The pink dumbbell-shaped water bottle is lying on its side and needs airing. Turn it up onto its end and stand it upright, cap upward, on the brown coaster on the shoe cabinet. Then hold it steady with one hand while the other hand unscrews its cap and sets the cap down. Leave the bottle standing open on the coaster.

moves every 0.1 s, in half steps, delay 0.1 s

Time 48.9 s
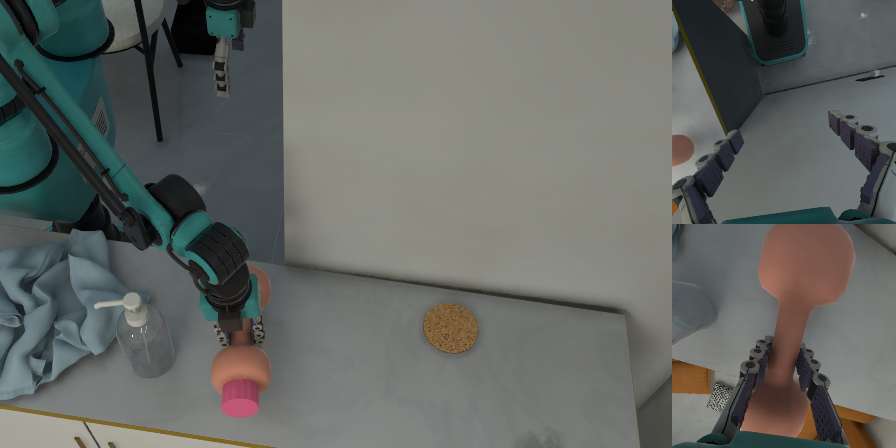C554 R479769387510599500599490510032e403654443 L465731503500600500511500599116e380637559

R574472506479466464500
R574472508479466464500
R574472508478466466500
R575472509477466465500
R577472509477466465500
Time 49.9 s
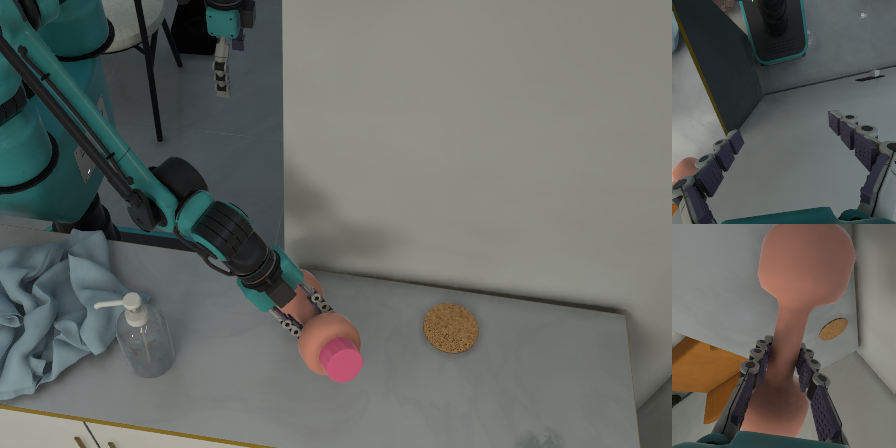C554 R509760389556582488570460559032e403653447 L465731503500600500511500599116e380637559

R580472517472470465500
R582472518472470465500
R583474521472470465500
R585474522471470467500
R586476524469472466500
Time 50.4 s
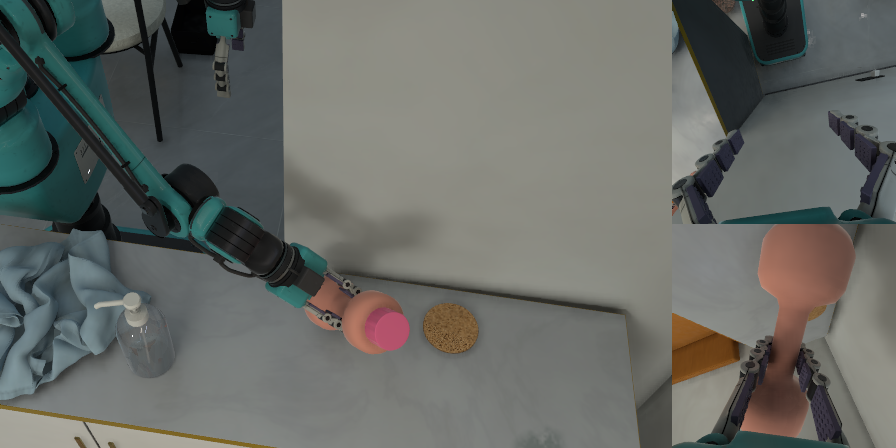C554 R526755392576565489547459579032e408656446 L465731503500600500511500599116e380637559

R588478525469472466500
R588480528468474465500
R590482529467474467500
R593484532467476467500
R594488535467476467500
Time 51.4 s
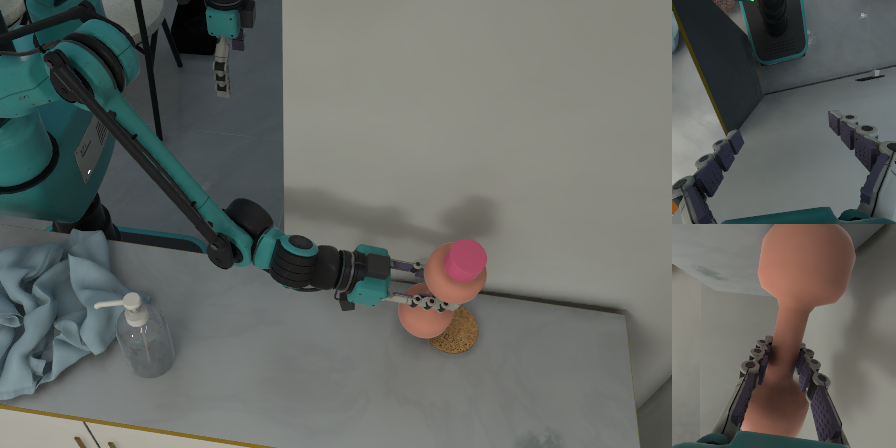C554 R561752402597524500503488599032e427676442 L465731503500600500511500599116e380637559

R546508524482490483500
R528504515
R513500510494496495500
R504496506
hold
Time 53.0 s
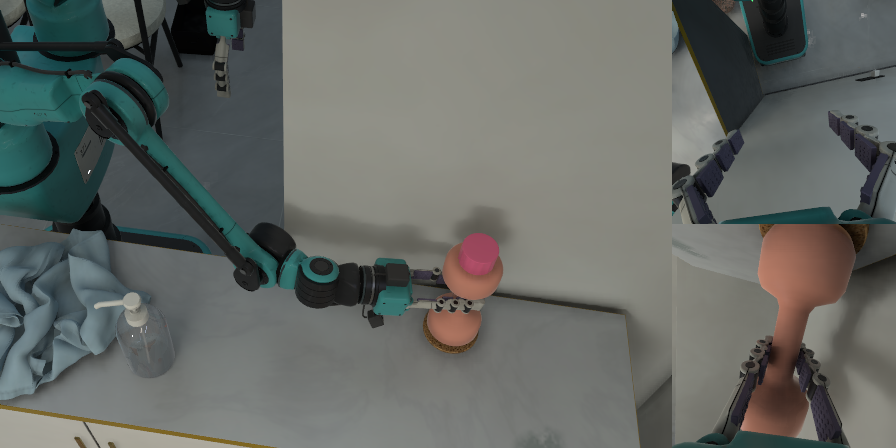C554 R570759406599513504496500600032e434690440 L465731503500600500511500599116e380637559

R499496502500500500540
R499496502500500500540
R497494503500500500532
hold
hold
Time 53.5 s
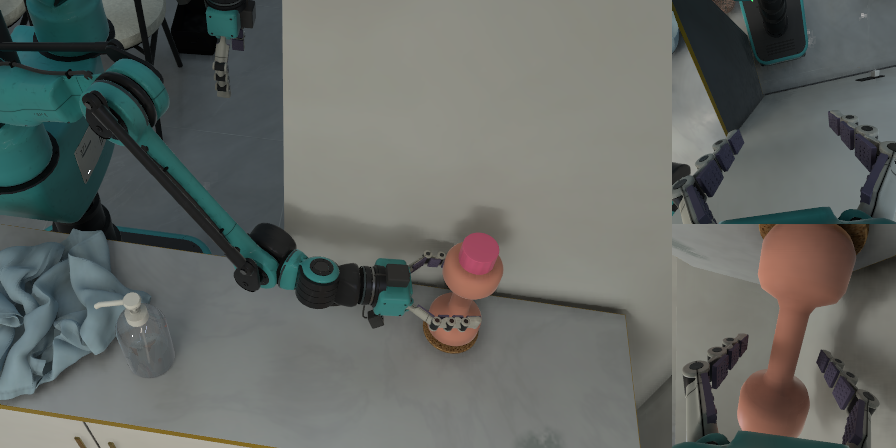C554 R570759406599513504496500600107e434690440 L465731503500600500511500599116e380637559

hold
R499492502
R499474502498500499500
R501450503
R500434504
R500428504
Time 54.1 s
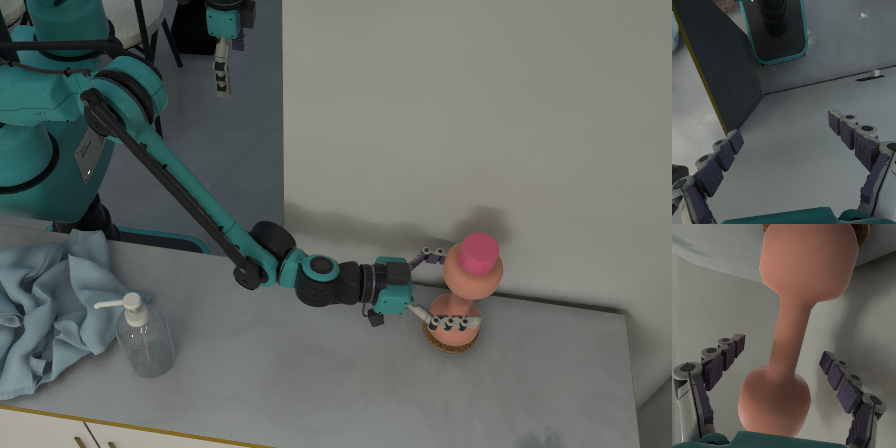C554 R571756406599513504496500600106e433688440 L465731503500600500511500599116e380637559

R498432504501500498500
R499440502
R499450502
R499460502499500497500
R499472502
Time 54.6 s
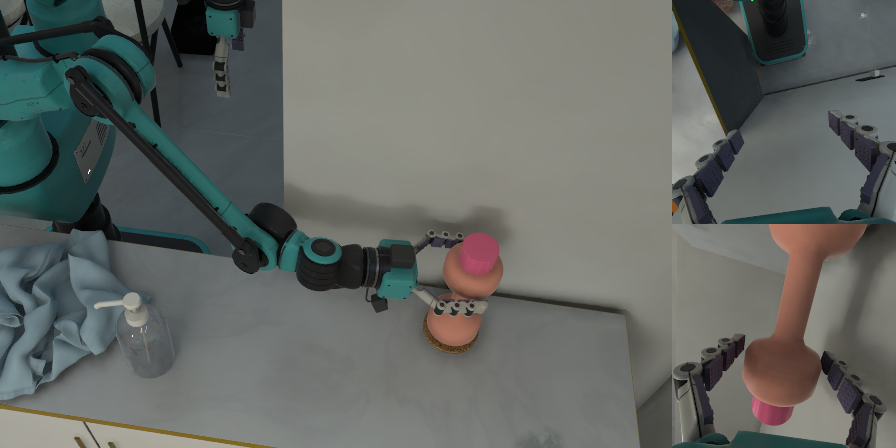C554 R571744406599513504496500600106e430681442 L465731503500600500511500599116e380637559

hold
hold
R498494504500500500473
hold
hold
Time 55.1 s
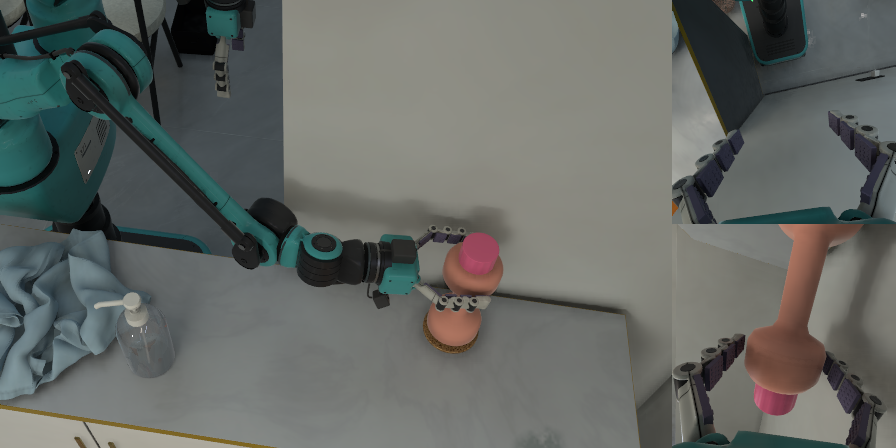C554 R571741406599512504496500600105e429679443 L465731503500600500511500599116e380637559

hold
R497494503
R497488501
R497480501
R497468501
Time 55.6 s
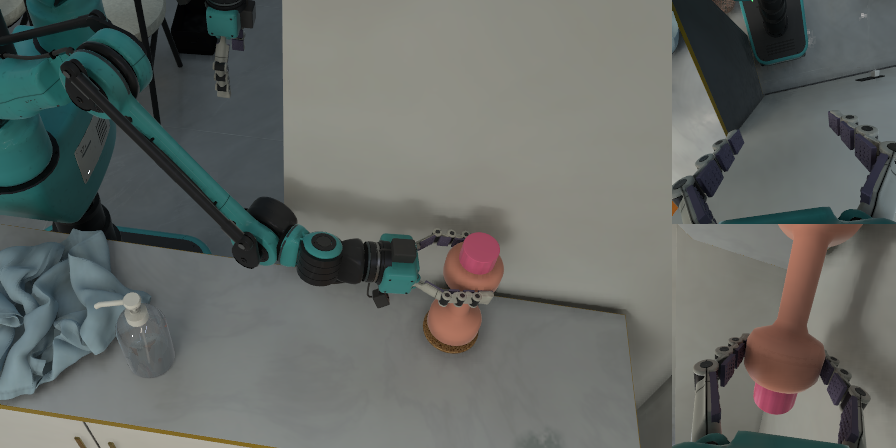C554 R571741406599512504496500600090e429679443 L465731503500600500511500599116e380637559

R497462503
R497466503
hold
hold
hold
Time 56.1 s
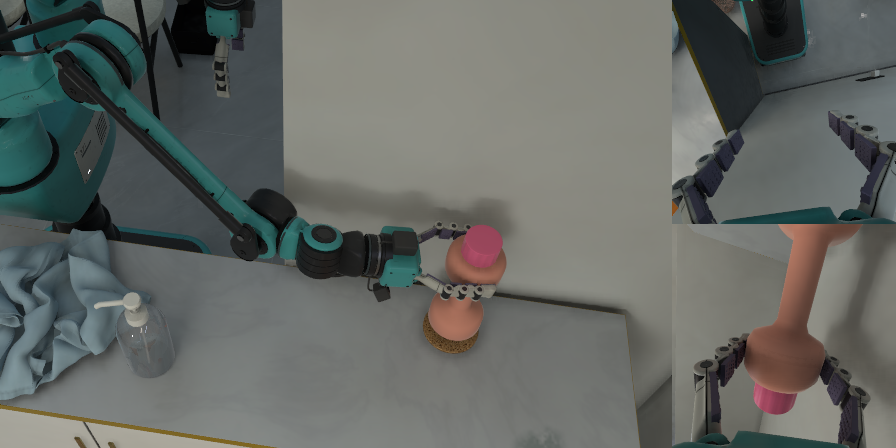C554 R571736406599513504496500600090e427676443 L465731503500600500511500599116e380637559

hold
hold
R467490505501498498500 L489482482500510500464
R434484505500496500500 L478468457500520500500
R395476504502494501500 L466448427500532500500
R370472504502492501500 L455436406499538502500
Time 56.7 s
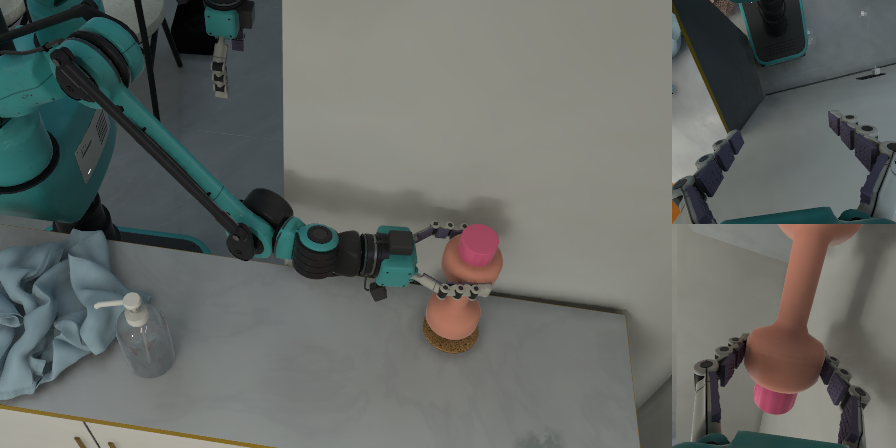C554 R568736406599512505495500600090e426674443 L465730500500600500515500599116e380637559

R356470506502490501500 L450428393497544501500
R353470509502490501500 L448424388497548501500
R351470512502490501500 L446424384497550501500
R349470516502490501500 L444422384497550501500
R348470518502490501500 L442424383497550501500
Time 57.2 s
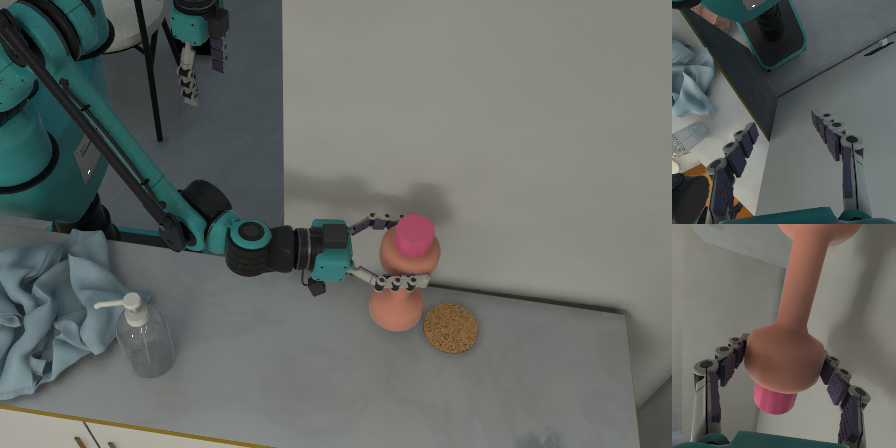C554 R541731407599513510490498599090e412660444 L456717480499600501543500590080e381638555

R349470520500490500500 L442424383497550501500
R350472523500490500500 L442426383497550501500
R351472526500490500500 L443428381497550501500
R350474529503490499500 L442434378497552501500
R352474535503490499500 L440440377497552501500
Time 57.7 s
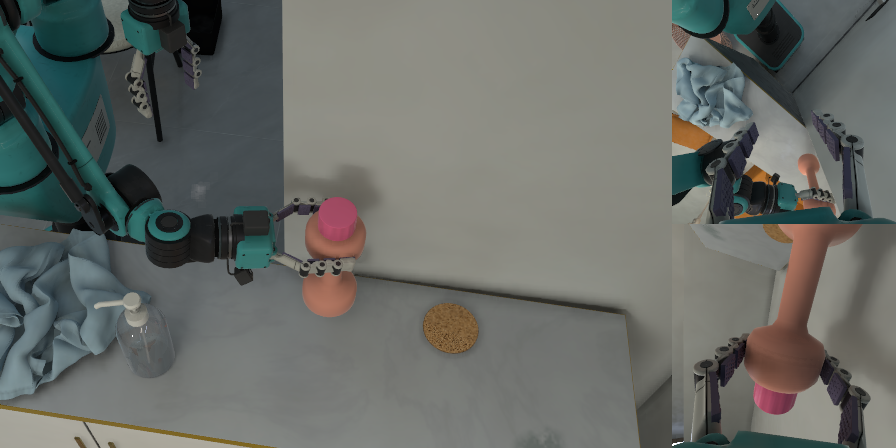C554 R513726410598513516484498599090e396649447 L445702457499600501570500571080e385640545

R353476542503490499500 L443454376497552501500
R354478549500488500500 L444468379496550498500
R354480549500488500500 L449488386496546498500
R354484549498486499500 L457502398497548497500
R351488541499486497500 L470506431498572499500
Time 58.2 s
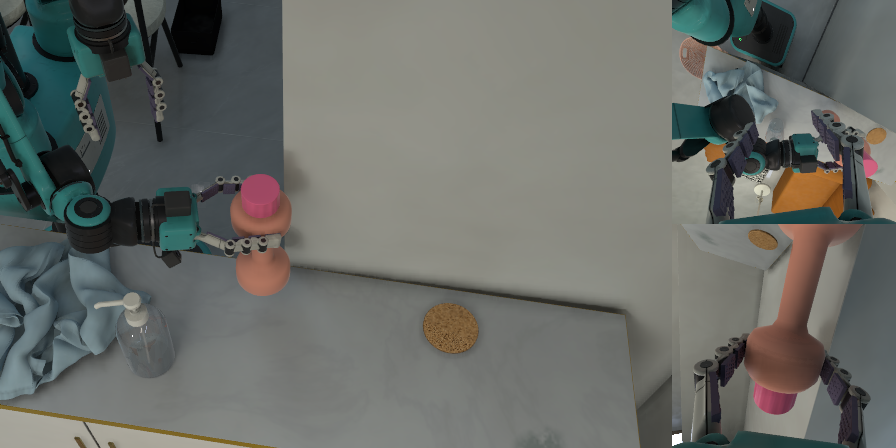C554 R484722417597513523478497597090e381642453 L434694432499600500590500543080e389647528

R350492534499484497500 L483504461498602499500
R351496526496484498500 L492500488498628499500
R354498520496482498500 L496498500498642499500
R363498516496484498500 L498496504500646500500
R373500512496484498500 L498496504500648500500
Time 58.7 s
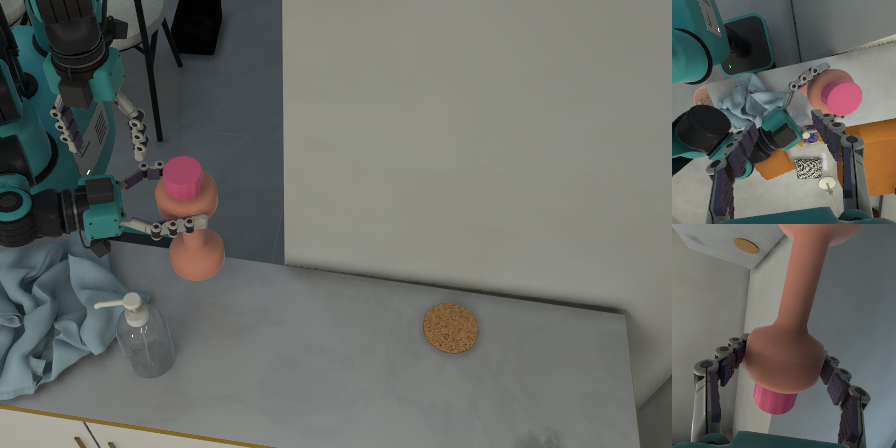C554 R456721423594512531469498595090e370639458 L431695423500600500598500478080e390651520

R392500509496486498500 L499498502500648500500
R410500509498488499500 L499498502500648500500
R439498507 L498498504500648500500
L498496504500642500500
L498496504500604500500
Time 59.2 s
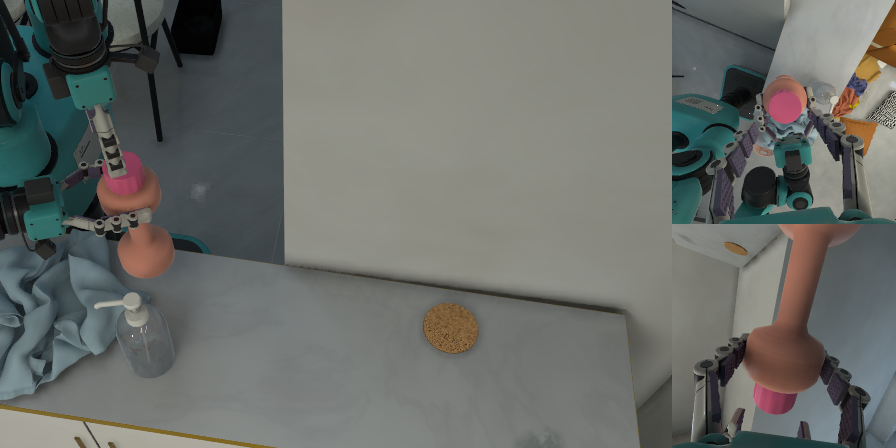C554 R435722424592512538461500592090e365639457 L431695423500600500535500406080e391651520

R495496502 L498496504498560499500
hold
hold
R497496503 L497496503500502500500
hold
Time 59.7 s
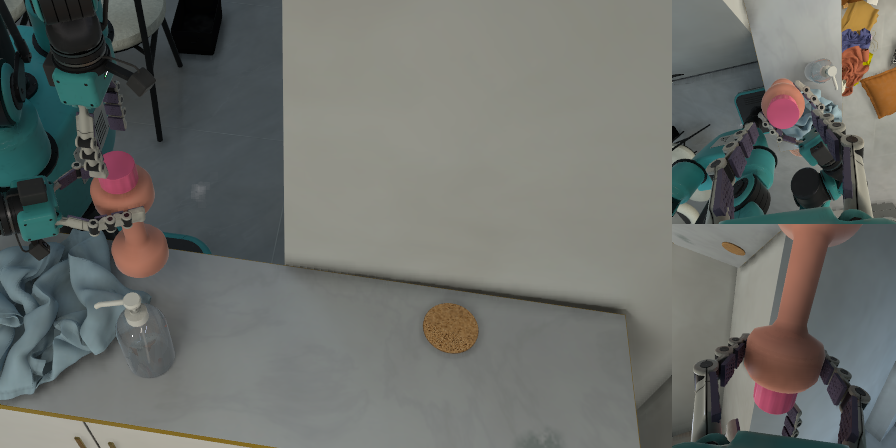C554 R434722424591512539460500592090e365639457 L431695423500600500490500401080e390651520

hold
L498522504
L499544506
L499560506
L499558506
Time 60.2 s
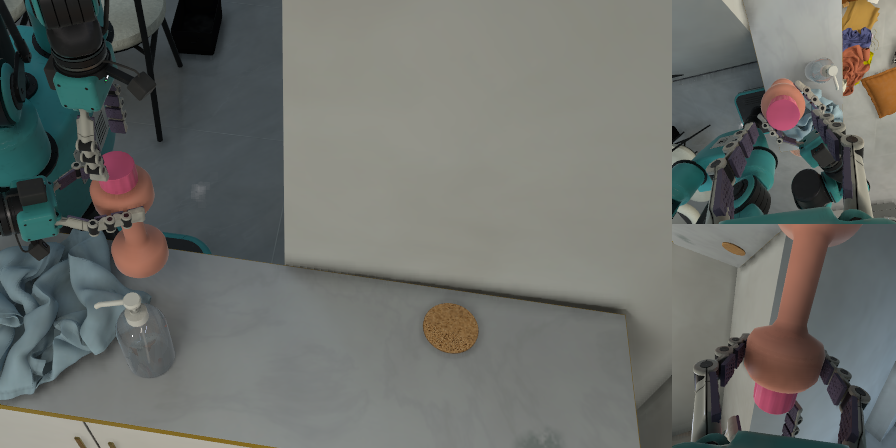C554 R433722424591512539460500592090e365639457 L431698423500600500489500401080e390651521

L498550504
L497540503
L497524503
hold
hold
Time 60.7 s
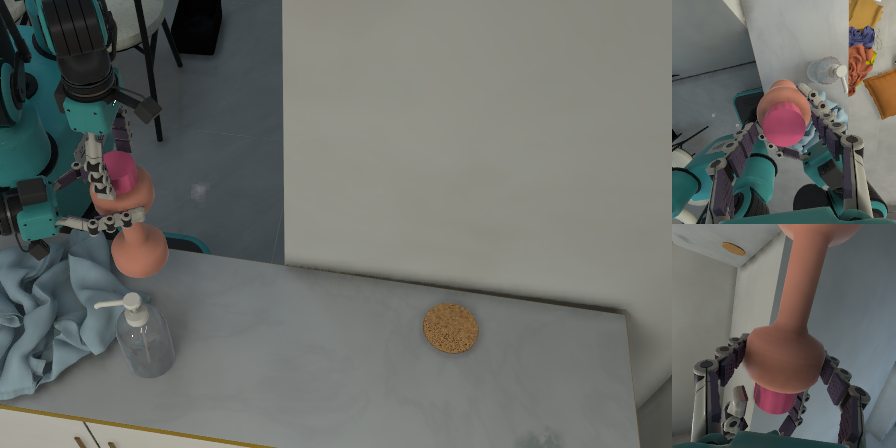C554 R434722424591512539460500592090e365639457 L431708423500600500490500401080e390650523

L498498504502500501463
hold
hold
hold
hold
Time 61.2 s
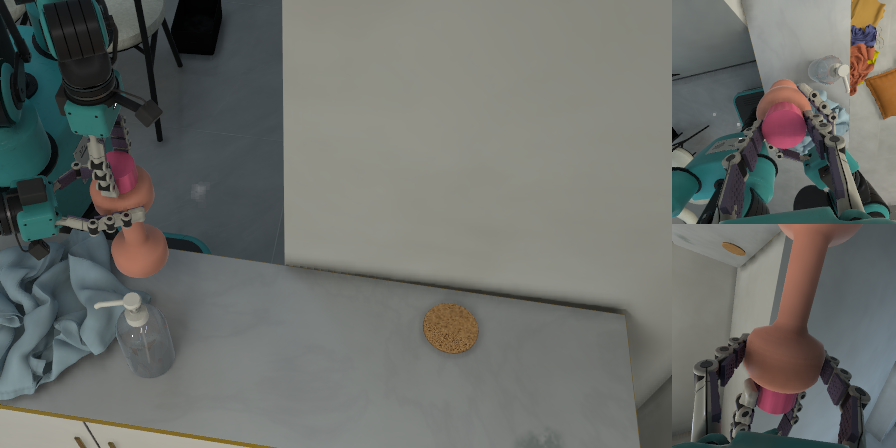C554 R434722424591512539460500592090e365639457 L431709423499600501490501401055e390650522

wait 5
L496494505
hold
hold
hold
L496496505500500500500
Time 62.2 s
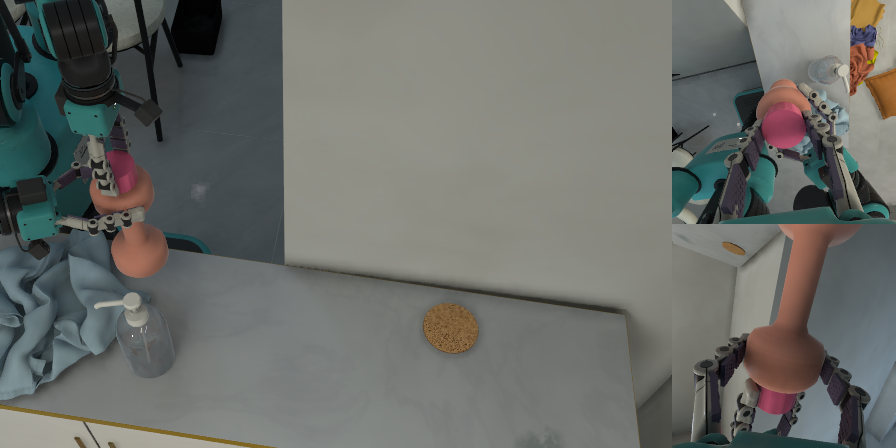C554 R433722425591512539460500592090e365639457 L431708424500600500490500401054e390650522

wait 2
L496494505500460500500
R499498502500500500500 L496494505500418500500
L498494504500376500500
L498494504500354500500
L497494505500346500500
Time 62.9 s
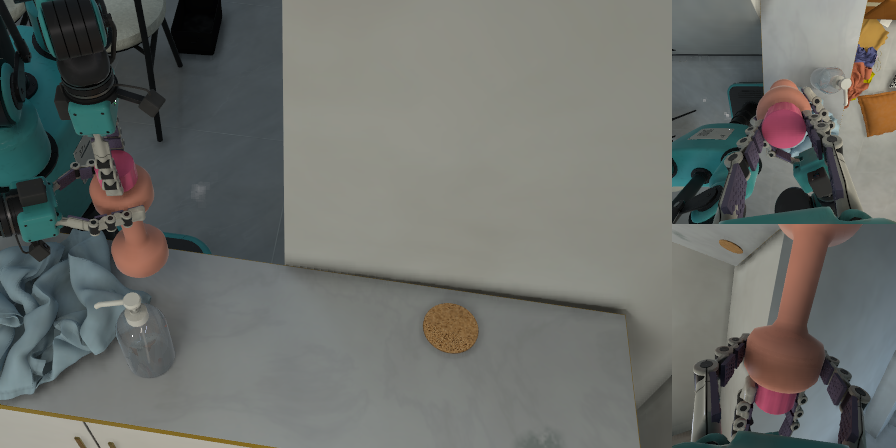C554 R433722425590512541458500591090e365639456 L431708424500600500519500402054e389649523

L496494505500344500500
L496494505502346501500
L496494505502346501500
L496494505502346501500
L496494505502346501500
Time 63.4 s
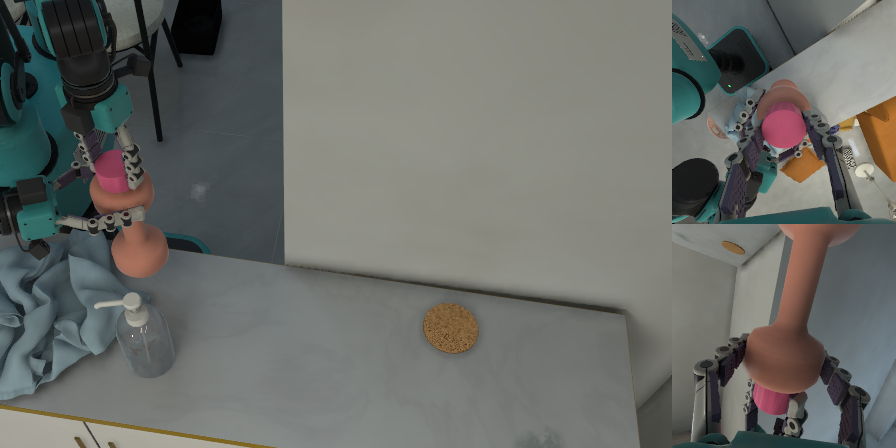C554 R433722425591512540460500592090e365639457 L431708424500600500594500466054e389649523

L496494505502346501500
L496494505502346501500
L496494505502344501500
L496494505500344500500
R499496502 L496494505499344502500
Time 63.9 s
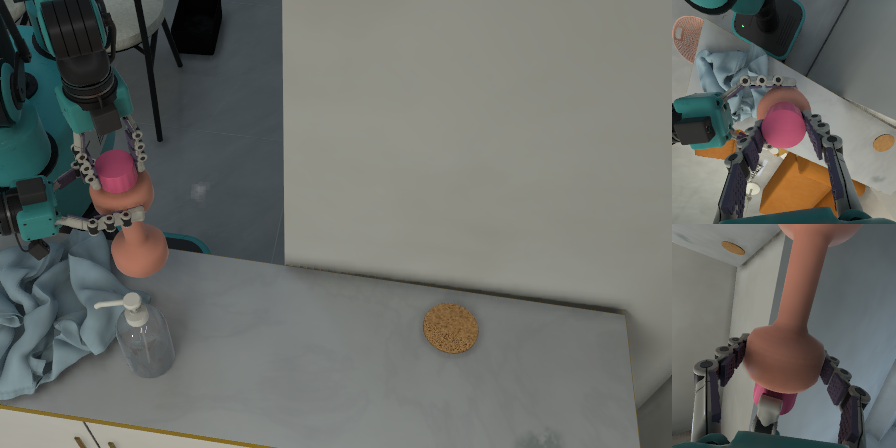C554 R433722425591512540460500592090e365639457 L431708424501600500578500563054e389649523

L496494505499346502500
L496494505501346503500
L496494505501346503500
L496494505501346503500
L496494505500346500500
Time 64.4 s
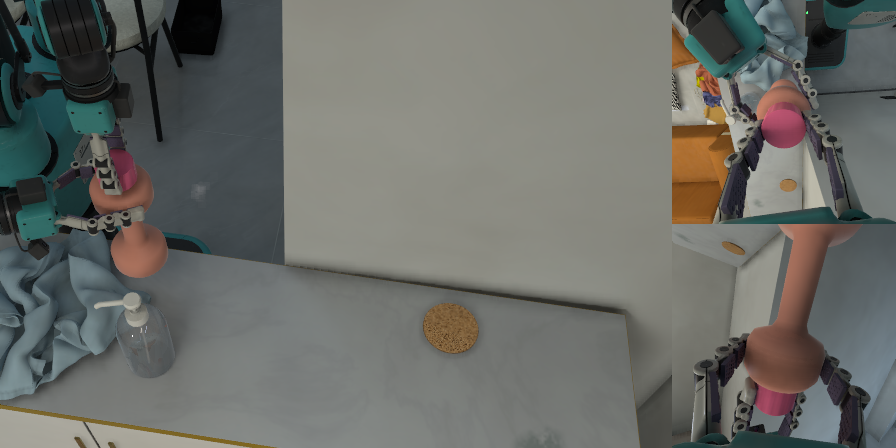C554 R433722425591512539460500592090e365639457 L431708424500600500486500599054e390650523

L496494505500346500500
L496494505500346500500
L496494505500346500500
L497494503499352502500
L497492503499390502500
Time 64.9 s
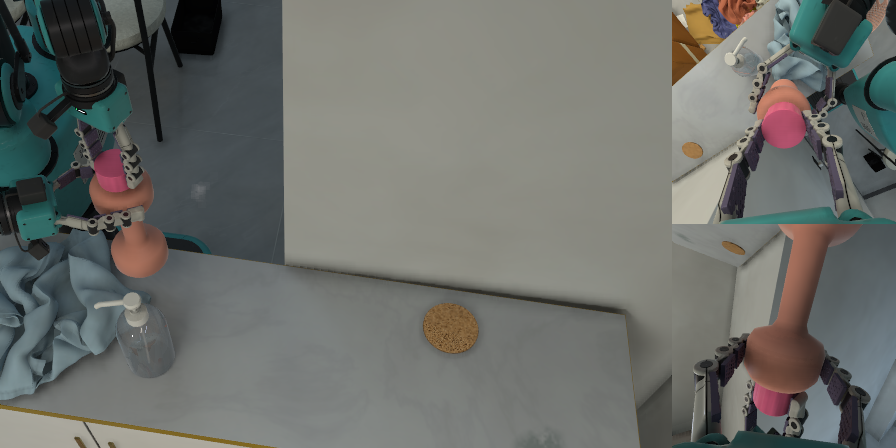C554 R433722425591512539460500592090e365639457 L431708424500600500408500539054e389649523

L497488503
L497488503500472500500
hold
hold
hold
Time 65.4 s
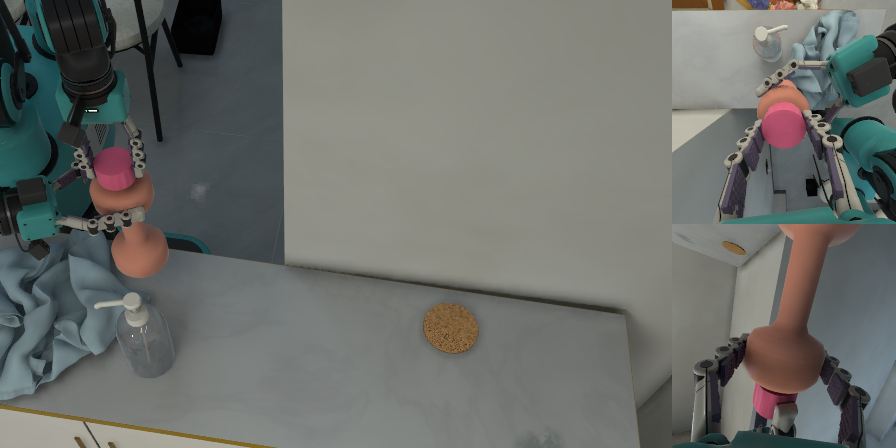C554 R433722425591512539460500592090e365639457 L431707424500600500400500492054e390650523

hold
L498490504
L497480503
L497468503
L501458503
L524458496
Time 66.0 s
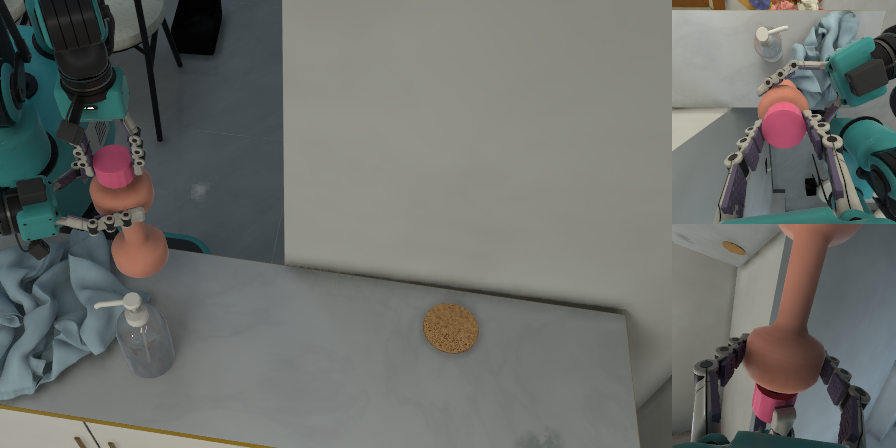C554 R433722425591512539460500592090e365639457 L431705424500600500400500492054e390650522

L554462488497500501500
L589482480496498500500
L611506474
L616540474
L608568477
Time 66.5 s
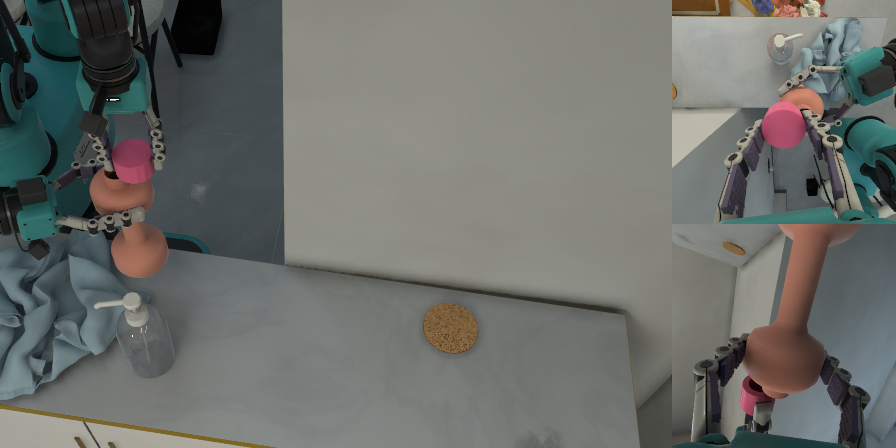C554 R434722425591512539460500592090e365639457 L442699421499600499400499491054e396656515

L593594481
R497496503 L580608484
L571618489500500500500
L564624490
L559628492502500501500
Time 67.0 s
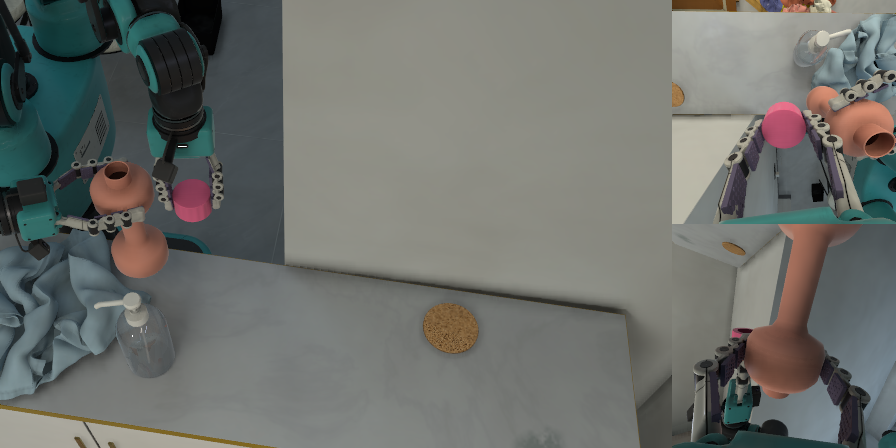C554 R433722425591512539460500592090e365639457 L461717416499600499400499491054e406667508

L554630494
L550630497
L547630498
L547632500501502498500
L544632501
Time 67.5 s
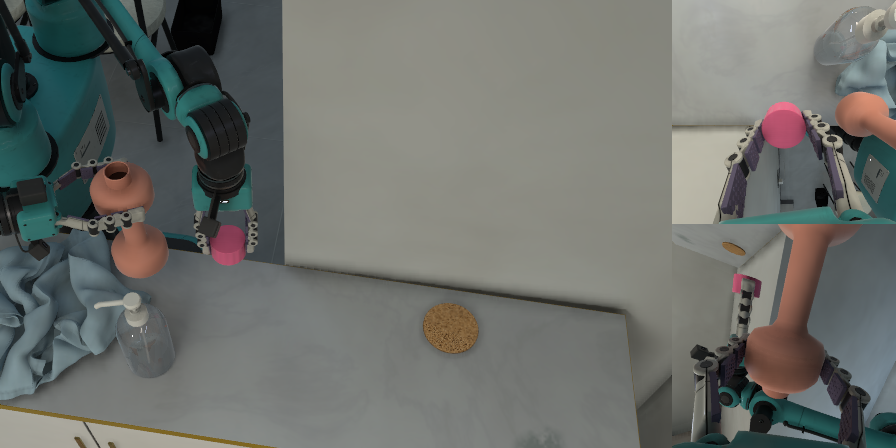C554 R433722424591512539460500592090e365639457 L472743415499600500400499491054e413676504

L541628501
L537622502
L528610502
L521600503
L512584503
